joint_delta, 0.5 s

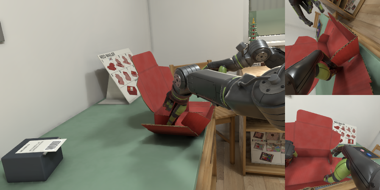R joints -8 13 -25 134 -26 -70 64, 420 -139 906, 48 24 -85, 82 -48 32, 77, tips 15 1 125, 24 93 126, 6 93 125, -10 40 66, -22 39 59. L joints 42 29 -60 91 -126 47 129, 529 42 823, 50 2 -87, -3 100 1, 0, tips 14 -38 124, 24 -50 125, 7 -51 124, -10 -43 56, -22 -42 50. Torso joints 451. Base. Camera 327 802 1132, 35 -90 -25, -94 -34 -10

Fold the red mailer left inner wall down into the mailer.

R501500500500501500500519t500464483i497535483m497534485r497584542l490574535 L500497497491504501496501t510469484i494518491m499508496r500501501l501500500
